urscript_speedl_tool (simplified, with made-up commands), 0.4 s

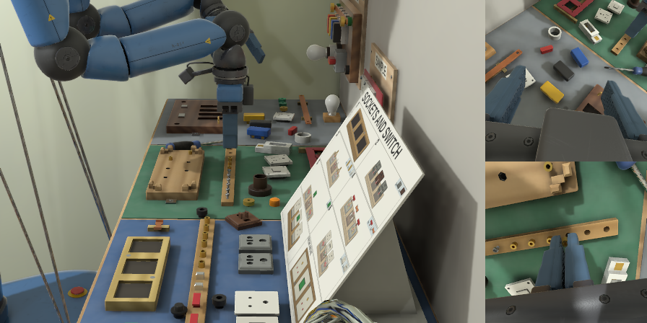R -22 466 1429, 0 100 0, 0 0 100, 7. L -1 358 1722, 44 57 -69, -84 0 -53, 94. Base. Camera 510, 0 34 94, 100 -1 0

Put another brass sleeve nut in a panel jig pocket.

right: speedl(in_tool([0.157, -0.103, -0.019, 0.00, 0.00, 0.00]), a=5)
right: rq_move(255)
left: speedl(in_tool([0.000, 0.000, 0.000, 0.00, 0.00, 0.00]), a=5)
left: rq_move(0)
set_base([0.000, 0.000, 0.000])
